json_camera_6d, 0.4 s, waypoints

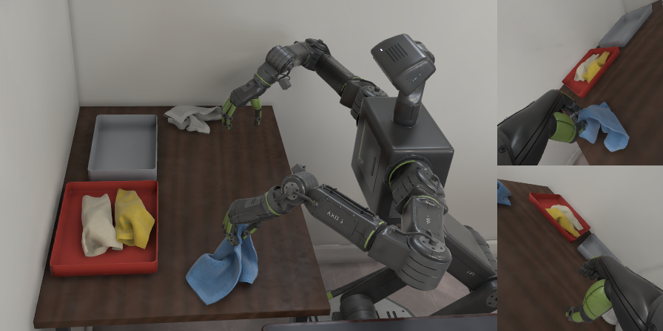R -17 -124 1910, -6 82 57, -94 13 -30, 69, tips 15 5 124, 21 89 125, 4 89 126, -13 90 121, -27 91 108. L -16 166 1503, -16 79 59, 95 29 -13, 1, tips 17 -45 122, 20 -62 126, 3 -59 125, -13 -53 122, -27 -55 109. Base. Camera 1935, 6 -83 -56
{"right": {"position": [-0.017, -0.124, 1.910], "rotation": [0.322, 0.554, -0.768, -0.945, 0.133, -0.300], "gripper": 0.069, "thumb": [0.015, 0.005, 0.124], "index": [0.021, 0.089, 0.125], "middle": [0.004, 0.089, 0.126], "ring": [-0.013, 0.090, 0.121], "little": [-0.027, 0.091, 0.108]}, "left": {"position": [-0.016, 0.166, 1.503], "rotation": [0.272, -0.538, 0.798, 0.949, 0.285, -0.131], "gripper": 0.001, "thumb": [0.017, -0.045, 0.122], "index": [0.020, -0.062, 0.126], "middle": [0.003, -0.059, 0.125], "ring": [-0.013, -0.053, 0.122], "little": [-0.027, -0.055, 0.109]}, "base": [0.000, 0.000, 0.000]}

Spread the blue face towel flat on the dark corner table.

{"right": {"position": [-0.017, -0.124, 1.910], "rotation": [0.322, 0.553, -0.768, -0.944, 0.130, -0.303], "gripper": 0.068, "thumb": [0.015, 0.006, 0.124], "index": [0.021, 0.089, 0.125], "middle": [0.004, 0.089, 0.126], "ring": [-0.013, 0.090, 0.121], "little": [-0.028, 0.092, 0.108]}, "left": {"position": [-0.024, 0.105, 1.480], "rotation": [0.328, -0.522, 0.788, 0.926, 0.341, -0.159], "gripper": 0.000, "thumb": [0.019, -0.069, 0.108], "index": [0.020, -0.041, 0.117], "middle": [0.004, -0.049, 0.121], "ring": [-0.013, -0.054, 0.122], "little": [-0.027, -0.055, 0.109]}, "base": [0.000, 0.000, 0.000]}
